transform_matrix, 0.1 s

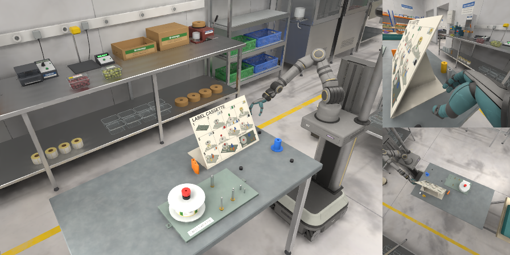R 409 -282 116, 49 38 -78, 61 -79 0, 41, tips 13 12 104, 18 66 106, 3 67 106. Base. Camera 1603 802 1062, -45 -70 -55, -83 56 -4
matrix: 0.620 0.611 0.492 0.409 0.478 -0.792 0.380 -0.282 0.622 0.000 -0.783 0.116; gripper: 0.041; thumb: 0.013 0.012 0.104; index: 0.018 0.066 0.106; middle: 0.003 0.067 0.106
base: 0.000 0.000 0.000

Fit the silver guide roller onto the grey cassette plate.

matrix: 0.594 0.583 0.554 0.429 0.427 -0.813 0.397 -0.349 0.681 0.001 -0.732 0.103; thumb: 0.013 0.013 0.104; middle: 0.003 0.066 0.106
